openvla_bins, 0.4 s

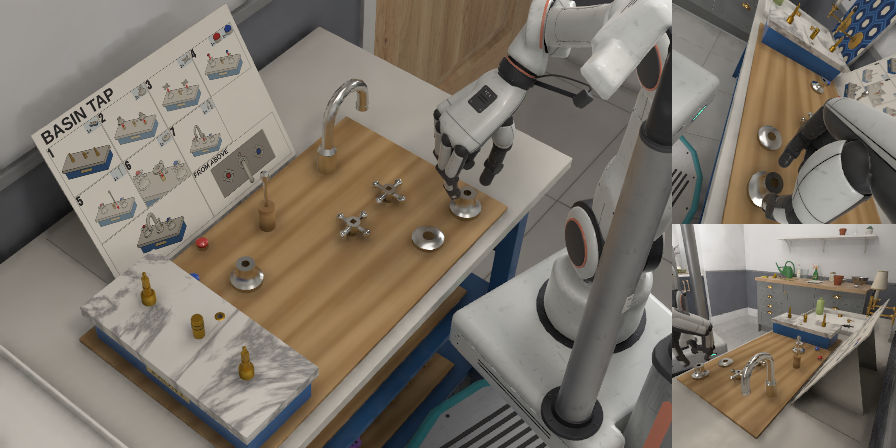R 225 -69 1771, -1 67 74, -86 37 -34, 23, tips 22 35 177, 22 98 178, 9 62 106, -14 57 94, -30 55 85. Camera 1352, 1 -66 -75

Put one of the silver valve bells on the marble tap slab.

127 141 142 127 128 128 44 128 128 128 128 128 128 128 128 128 128 128 128 128 128 128
